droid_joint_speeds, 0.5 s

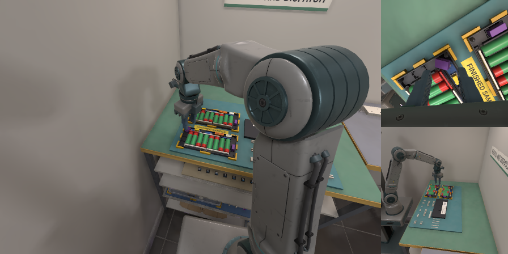R joints -27 16 6 100 -2 64 -25, 459 254 62, 0 -1 -100, 86 -51 0, 38. Torso joints 303. Base. Camera 3 165 516, 69 13 -72, 18 -98 0

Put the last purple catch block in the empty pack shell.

[-0.02, 0.01, -0.01, -0.01, 0.00, 0.01, 0.14, 0.65, 0.000, 0.000, 0.000, 0.000]
